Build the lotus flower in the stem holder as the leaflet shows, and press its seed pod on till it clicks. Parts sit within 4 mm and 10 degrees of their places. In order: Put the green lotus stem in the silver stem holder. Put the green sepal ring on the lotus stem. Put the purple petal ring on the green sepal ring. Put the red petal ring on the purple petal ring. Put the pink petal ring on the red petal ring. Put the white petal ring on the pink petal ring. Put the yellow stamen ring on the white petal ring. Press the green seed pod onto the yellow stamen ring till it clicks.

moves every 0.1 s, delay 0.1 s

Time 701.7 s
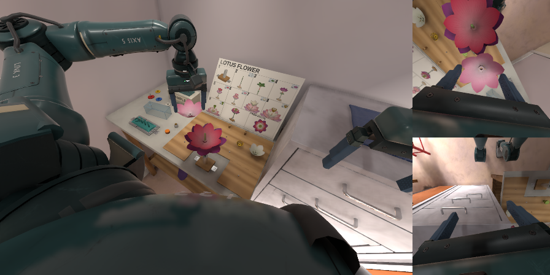C549 R577561280500600500407500537110e617497218 L493576344499600501402500478084e419523332 E534549

L517501488499496500500
L509501494500498500500
L504500498
L502500499
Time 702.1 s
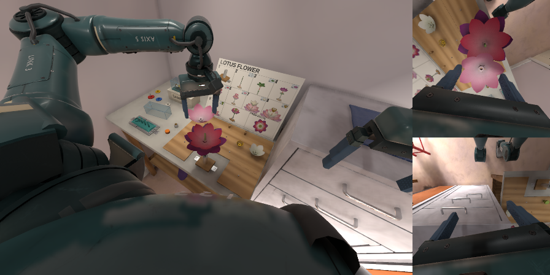C549 R577561280500600500407500537110e617497218 L498576341499600501403500474084e423521334 E534549

hold
L500500500
hold
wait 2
L502501490
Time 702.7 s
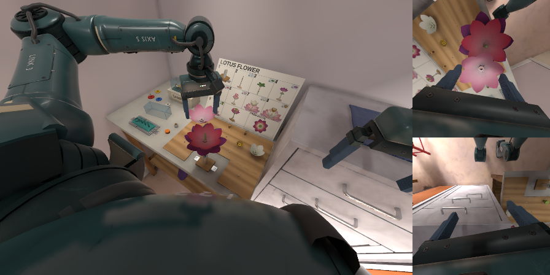C549 R577561280500600500407500537110e617497218 L498576341500600501403500474084e423521334 E534549

L504502480e503495500
L506502474e505493501
L506502475
L504504482
